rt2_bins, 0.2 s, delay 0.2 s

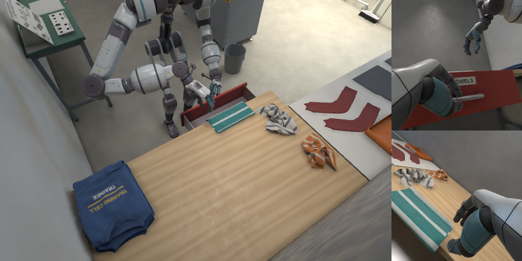R 569 -73 919, 27 8 -96, 91 30 28, 44, tips 21 26 153, 30 90 155, 6 91 155. L 376 106 689, 62 -63 -47, -61 -2 -79, 3, tips 22 -47 153, 31 -72 155, 5 -68 154. Base. Camera 1301 -560 1971, -49 28 -83, 50 87 0

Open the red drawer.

0 128 128 128 128 128 128 160 128 128 128 128 128 128 128 128 128 119 128 128 128 128 128 255 129 127 127 128 128 128 128 127 129 128 128 128
